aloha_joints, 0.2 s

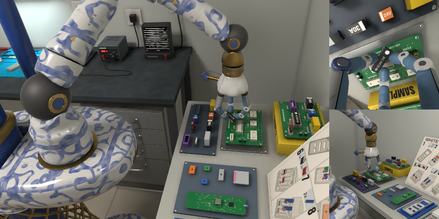R joints -55 47 -42 97 39 51 -35, 505 210 54, 0 0 -100, 85 53 0, 22, tips 0 -20 146, 16 9 146, -16 10 145. Torso joints 521. Base. Camera 446 -527 629, -16 79 -59, 99 12 -11
[-0.960, 0.825, -0.737, 1.694, 0.686, 0.895, -0.617, 0.15, 0.000, -0.020, 0.146, 0.016, 0.009, 0.146, -0.016, 0.010, 0.145, 0.521, 0.000, 0.000, 0.000]

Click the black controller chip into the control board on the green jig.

[-0.955, 0.874, -0.797, 1.665, 0.760, 0.927, -0.377, 0.13, 0.000, -0.018, 0.145, 0.015, 0.008, 0.145, -0.015, 0.008, 0.145, 0.521, 0.000, 0.000, 0.001]
